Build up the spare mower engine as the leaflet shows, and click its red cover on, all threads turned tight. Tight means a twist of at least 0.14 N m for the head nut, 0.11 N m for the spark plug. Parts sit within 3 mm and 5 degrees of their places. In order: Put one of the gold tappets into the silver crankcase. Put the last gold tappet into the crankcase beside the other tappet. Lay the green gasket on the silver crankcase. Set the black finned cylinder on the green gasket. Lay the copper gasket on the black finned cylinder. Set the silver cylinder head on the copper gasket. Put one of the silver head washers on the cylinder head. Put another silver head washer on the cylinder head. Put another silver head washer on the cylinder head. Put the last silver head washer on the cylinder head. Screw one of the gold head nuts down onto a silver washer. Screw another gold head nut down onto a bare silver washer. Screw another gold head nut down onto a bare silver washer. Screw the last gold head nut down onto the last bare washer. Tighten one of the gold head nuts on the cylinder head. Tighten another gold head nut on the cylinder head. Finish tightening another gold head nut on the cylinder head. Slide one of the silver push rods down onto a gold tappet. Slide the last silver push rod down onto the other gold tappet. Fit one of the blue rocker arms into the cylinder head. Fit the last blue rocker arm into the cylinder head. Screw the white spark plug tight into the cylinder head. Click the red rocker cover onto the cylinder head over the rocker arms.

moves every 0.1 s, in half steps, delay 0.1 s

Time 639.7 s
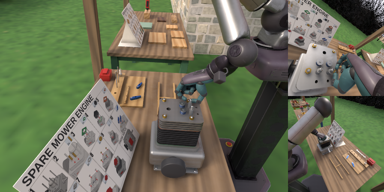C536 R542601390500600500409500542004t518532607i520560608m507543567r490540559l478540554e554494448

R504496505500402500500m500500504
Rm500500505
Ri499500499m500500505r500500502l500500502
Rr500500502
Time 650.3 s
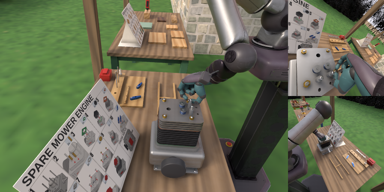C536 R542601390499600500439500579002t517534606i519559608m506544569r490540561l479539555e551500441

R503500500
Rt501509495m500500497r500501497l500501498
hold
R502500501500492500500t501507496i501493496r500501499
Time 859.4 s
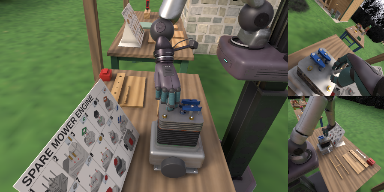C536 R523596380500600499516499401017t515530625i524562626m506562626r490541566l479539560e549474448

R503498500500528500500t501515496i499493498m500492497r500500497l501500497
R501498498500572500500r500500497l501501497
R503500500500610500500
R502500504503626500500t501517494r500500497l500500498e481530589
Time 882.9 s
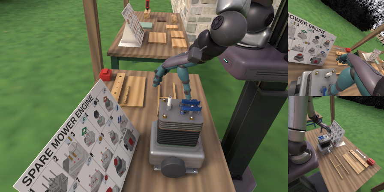C536 R524581380500600500420500561096t515488623i521605624m504606625r488607621l472604602e568465422

hold
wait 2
R493504527500496500500t500510502i500490502m500488500r500488500l501492504
R485510556500494500500
R473520591500490500500t500508501m500496500r500495500l500496502
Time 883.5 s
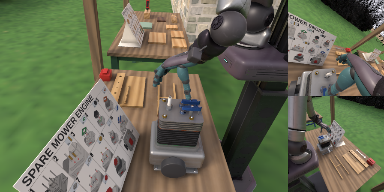C536 R523582380500600500420500560096t515490623i521603624m504604626r488604622l472602603e568465422

R465530612500486500500t500504500i500497500m500498500r500497500l500499501
R461540624500484500500t500511502i499494501m500497500
R461544629500484500500t500501500i500499500m500497500
R461546629500484500500t501518501i500491501m500496500
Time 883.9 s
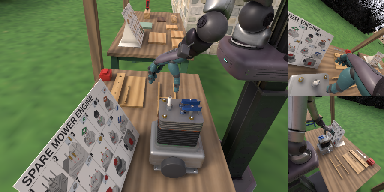C536 R518586396500600500416500555079t515500625i521594626m504595626r488596622l473596607e569463428

R461548629500484500500t500496499i500502499m500501500
R458548629500482500500t500511500i500495500m500496500
R456548628500482500500t500490499i500505499m500501500
R452546628500484500500t500493499m500501500
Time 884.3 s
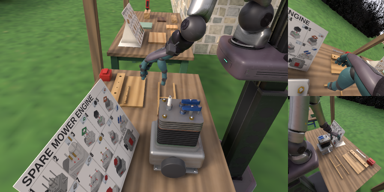C536 R511594416500600500412500547070t515507626i521591626m504593626r488595622l473596607e566463434

R450546626500484500500
R447546624499484502500t500496499
R443546623499484502500i500501500
R438544620499484502500
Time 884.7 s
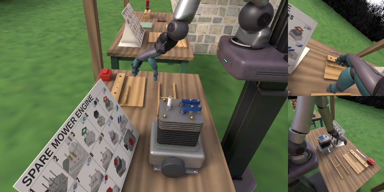C536 R502601436500600500408500538078t515500625i521594625m504594626r488595622l473596607e558467442

R433544619502484501500
R430542617502484501500
R427542617502486501500
R424540615500486500500
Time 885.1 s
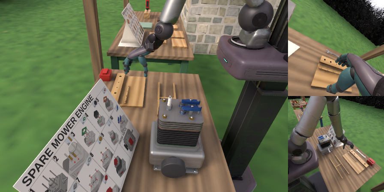C536 R491609455500600500405500530079t515499624i521594625m504594626r488595622l473596607e549475457

R422540614499486502500
R420540610499486502500
R419540612500486503500
R417538608500486503500
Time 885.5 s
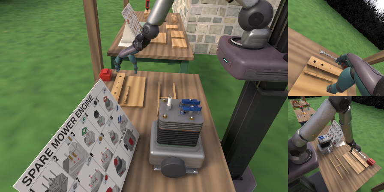C536 R479616473500600500403500522079t515499624i521594625m504594626r488595622l473596607e544484473

R416538609502486501500
R415538607500488500500
R415540607500488500500
R414540606499488502500
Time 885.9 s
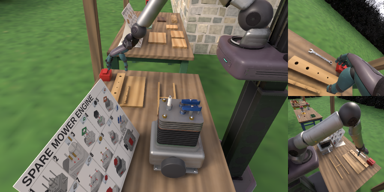C536 R465622491500600500401500515079t515499624i521594625m504594626r488595622l473596607e542497486

R416540605500486503500
R420540600500488503500
R428540591500488503500
R447538568
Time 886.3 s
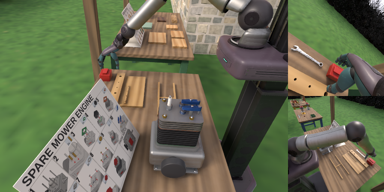C536 R451629507500600500400501507079t515499624i521594625m504594626r488595622l473596607e540514496

R467536543
R486526520502498501500
hold
R500504500
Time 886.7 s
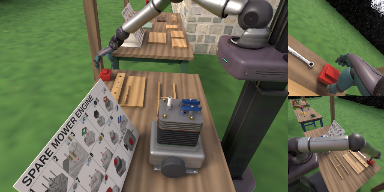C536 R444635516500600499400500504079t515499624i521594625m504594626r488595622l473596607e538528500

hold
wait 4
R502496497
hold
hold
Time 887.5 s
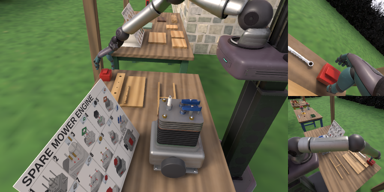C536 R444636516500600500400500503079t515499624i521594625m504594626r488595622l473596607e538529499

hold
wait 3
R500516500
R500536500
R500550500
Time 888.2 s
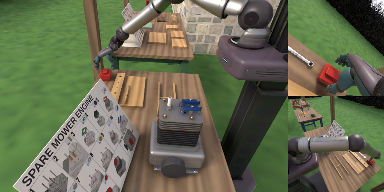C536 R443636516500600500400500503079t515499624i521594625m504594626r488595622l473596607e538529499

R500552500
R501542498
R501532498
R503518500
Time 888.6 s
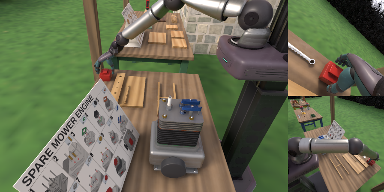C536 R443644516500600500400500503079t515499624i521594625m504594626r488595622l473596607e537537499

hold
R503502500
hold
hold
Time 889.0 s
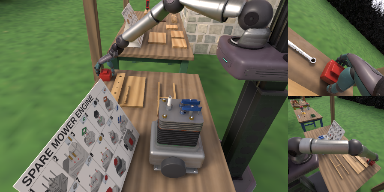C536 R443647516500600500400500503079t515499624i521594625m504594626r488595622l473596607e537539499

Rt500512500i500489500m500488500r500488500l500493503
R501498498i500488500
Rt500511500i500489500m500489500r500489500l500491502
Rt500501500i500501500m500501500r500497500l500494500
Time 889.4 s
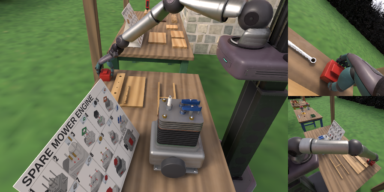C536 R443647516500600500400500503061t515508625i521585626m504585626r488585622l473590609e537539499

Rt500506500i500501500m500501499r500499500
Rt500511500i500498500m500500499
R501494498t500510500r500498500
R501486498t500511499i500494500m500495500r500498500l500497500
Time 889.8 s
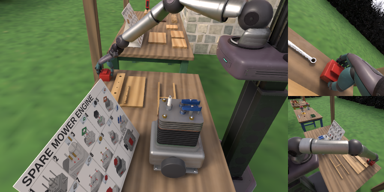C536 R443647516500600500400500503060t516510625i521585626m504586625r487585622l473585609e537539499

R501468498i500493500
R503444500
R503428500t499511499
R502422501r500498500
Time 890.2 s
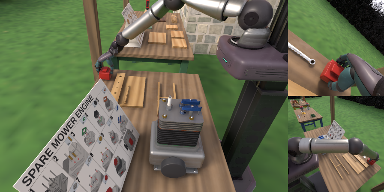C536 R443643516500600500400500503060t516509624i521584626m504584625r487584622l473583609e537536499

R503436500
R503458500
hold
hold
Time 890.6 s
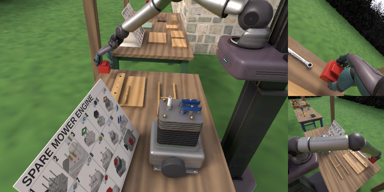C536 R443633516500600500400500503059t516509624i521584626m504584625r487584622l473583609e538527499

hold
hold
R501498498 B499500500
B492500500
B480500500
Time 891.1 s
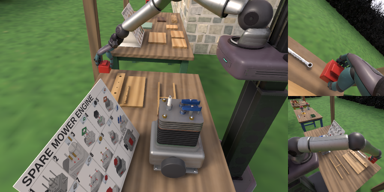C536 R443632516500600500400500503059t516509624i521584626m504584625r487584622l473583609e538526499

B465500499
B453500499
B443500499
B439500500
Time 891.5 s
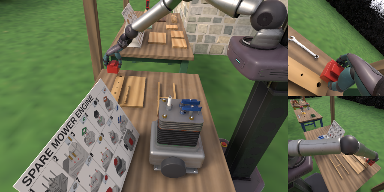C536 R459632516500600500400500504059t516509624i521584626m504584625r487584622l473583609e552526499

B438500499
Rt498512499r501498500 B441500499
B447500499
B456500500
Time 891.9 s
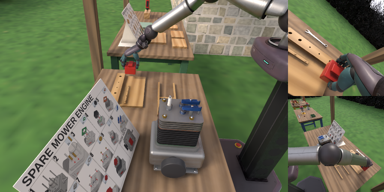C536 R486632515500600500400500504059t516509624i521584626m504584625r488584622l473583609e577526498

B469500500
B483500500
hold
hold
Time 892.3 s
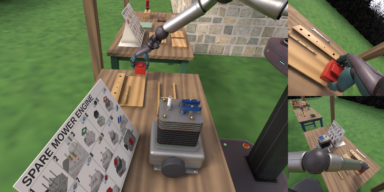C536 R497632514500600500400500504059t515509624i521584626m504584625r488584622l473583609e592527497

hold
hold
hold
hold
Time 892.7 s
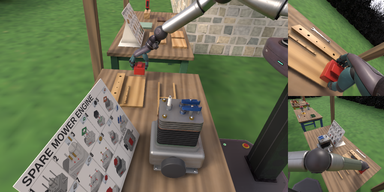C536 R496633514500600500400500504059t515509624i521584626m504584625r488584622l473583609e591526497

hold
hold
R502468497
R505436496
R506398492500498500500
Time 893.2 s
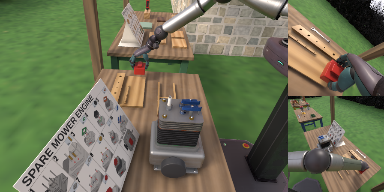C536 R497632514500600500400500504059t515509624i521584626m504584625r488584622l473583609e592526497

R511376488500496500500
R515364479500492500500
R520360468500490500500
R529366452500484500500
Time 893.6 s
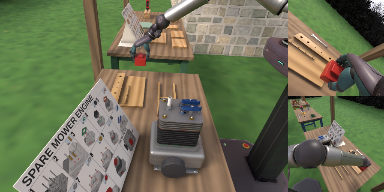C536 R498614513500600500400500502059t515509624i521584626m504584625r488584622l473583609e595512495

R536372438500480500500
R547386423500474500500
R556400410501470498500
R564422396500466497500
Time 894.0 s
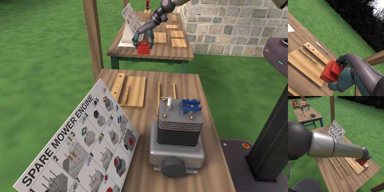C536 R503594504499600500400499492059t515509624i521584626m504584625r488584622l473583609e603495492

R568440386498464499500
R571462379498462499500
R572476377500460500500
R573486373500458500500
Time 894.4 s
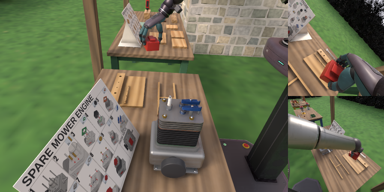C536 R513583487500600500404500473059t515509624i521584626m504584625r488584622l473583609e612483490

R571490371500458500500
R568494369500456500500
R565494370500456500500
R560494366498456499500
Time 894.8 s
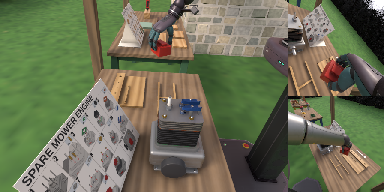C536 R524582467500600501412500452059t515509624i521584626m504584625r488584622l473583609e618478489

R555494365498456499500
R551496362498454499500
R546496361500454500500
R540494359500452500500
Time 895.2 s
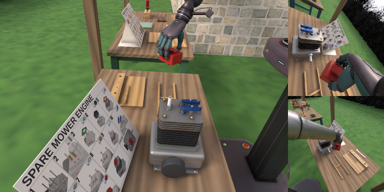C536 R532581445500600500427500432059t515509624i521584626m504584625r488584622l473583609e618477487

R536494359500452500500
R530494357500452500500
R524494358500452500500
R519494355500452500500
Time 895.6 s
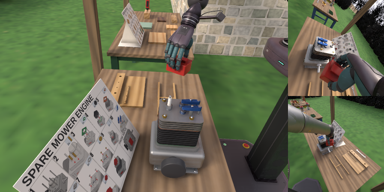C536 R538580422500600501447500415059t515509624i521584626m504584625r488584622l473583609e613477482

R516494355500452500500
R516496355500452500500
R514498358500452500500
R513500370499456502500
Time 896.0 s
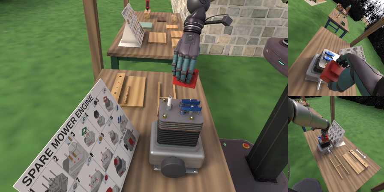C536 R541580399500600501472501404059t515509624i521584626m504584625r488584622l473583609e603481474

R511504390499462502500
R509512425497474500500
R505518462
R504516488
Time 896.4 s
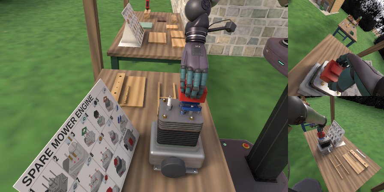C536 R542581381499600501492501400059t515509624i521584626m504584625r488584622l473583609e593487465

hold
hold
hold
hold
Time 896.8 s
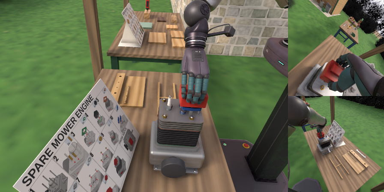C536 R542583378500600500496500400059t515509624i521584626m504584625r488584622l473583609e591489464

hold
hold
R501498506
hold
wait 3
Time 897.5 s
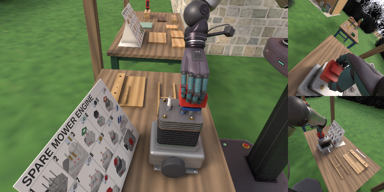C536 R542583379500600500496500400059t515509624i521584626m504584625r488584622l473583609e591489464

hold
hold
Rt500512499i500495499m501497499r499498500
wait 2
R502502501t500516499i500493500m500496500
R502510501501500498500t501530495i499486499m500492499r500496499
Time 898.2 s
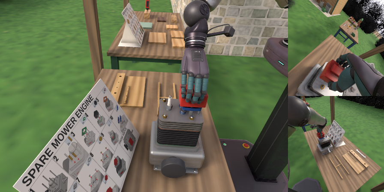C536 R542583379500600500496500400059t516509624i521584625m504584625r487584622l473583609e591489464

R502524501t502543489i499478497m500488498r500494499l501498500
R503536502
R503542502t502544487i500475496m500485497r501493499l501496501
R503540502
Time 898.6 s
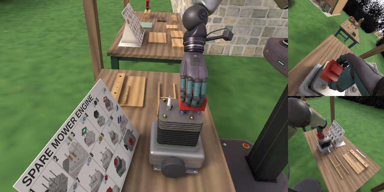C536 R542588378500600500496501400057t516511624i521584625m504584625r487583621l473582609e590491464

R502532501
R502524501t500544487l500499500
R502516501
R503514502
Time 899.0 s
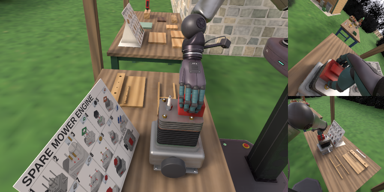C536 R542593379500600501496501400057t517511625i521584625m504583625r487582621l473581609e588494464

R503516502
R503520502
R503520502
R503520502t502544487m501487498r501494500l500498500
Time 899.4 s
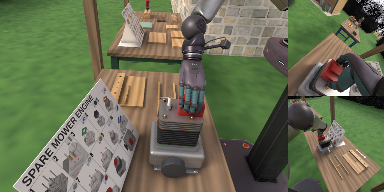C536 R542594379500600500496500400057t517511625i521583625m504583625r487582621l473582609e587495464

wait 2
R503508502
R503500502l500497500
R503498502
hold
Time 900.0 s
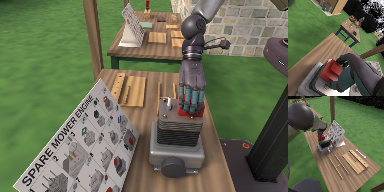C536 R542593379500600501496501400057t518511624i521583625m504583625r488582621l473581609e587495463

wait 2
Rt500537491i499480498m500489498r500495500
Rt499529495i500485499m500491499r500496500
R503498502t498521497i500489499m500493499r500497500
R503496502t498516498i500491499m500494499r501498500l500498500
R503492502t498514499i500493500m500495500
R503490502t498512499i500494500m500496500r500499500
Rt498510500i500495500
Rt499509500
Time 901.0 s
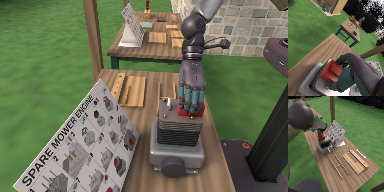C536 R542593378500600501496501400059t517509624i521584625m504583625r488582622l472581609e588494464

Rt499508500i500495500
Ri500496500m501497499
Rt499508499
Rt499507499r500499500
Rt500504500i500498500m500498500l500499500
Rt500500501i500499500m499500500r500499500l500499500
Rt500498500i500502500m499502500r500502500l500502500
Rt500496500i500504500m500504500r500505500l500505500
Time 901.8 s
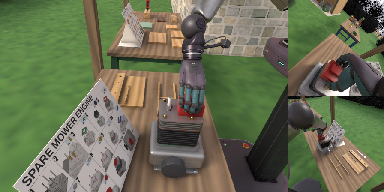C536 R542593378501600501496501400062t516508625i520585625m503584626r487583622l472581609e588494464

Rt500493500i500508500m500509500r500511500l500510500
Rt499494500i500506500m501507500r500509500l500512498
Rr500505500
Rl500503499
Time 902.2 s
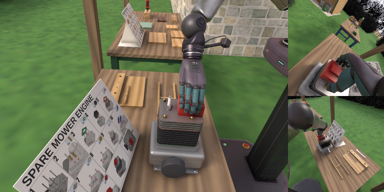C536 R542592379500600501496501400075t516502625i520592626m503592626r487592622l472592608e588494464

R502492501r501500500
R502482501
R502460501l500501500
R502434501
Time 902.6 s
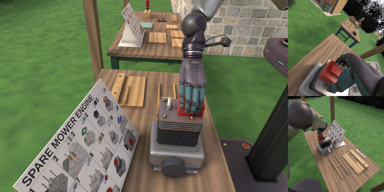C536 R542591379500600501496501400076t516501625i520592625m504593625r488593622l472594607e588493464

R503408502
R502388504
R503386502
R503398502
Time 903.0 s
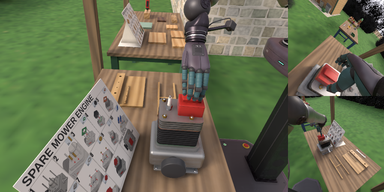C536 R542579379500600500496500400077t516501625i520592625m504593625r488593622l472594607e593487464

R504424501
hold
hold
R502492501
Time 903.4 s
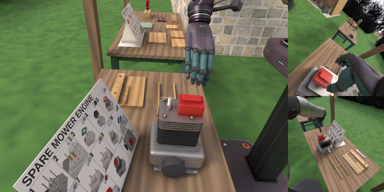C536 R542565379500600501496501400077t516501625i520592625m504593625r488593622l472594607e598481464

R502496501
hold
hold
hold
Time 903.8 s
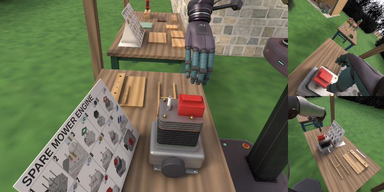C536 R542565378500600500496501400077t516501625i520592625m504593625r488593622l472594607e598481464

hold
hold
hold
hold
